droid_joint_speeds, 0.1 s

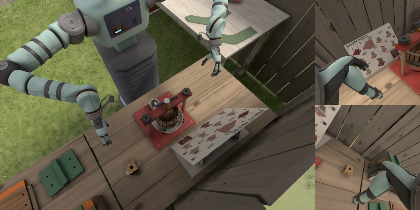R joints 68 88 -73 120 76 -78 104, 472 -350 252, 0 0 -100, 93 -37 0, 70, tips 13 -2 105, 18 81 105, 3 80 105. L joints 74 86 -82 119 76 -38 79, 471 232 252, -2 -39 -92, -100 6 0, 70, tips 13 2 105, 18 -80 106, 3 -81 106. Torso joints 330. Base. Camera 789 -261 966, -38 21 -90, 57 82 -5

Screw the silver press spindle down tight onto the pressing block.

done
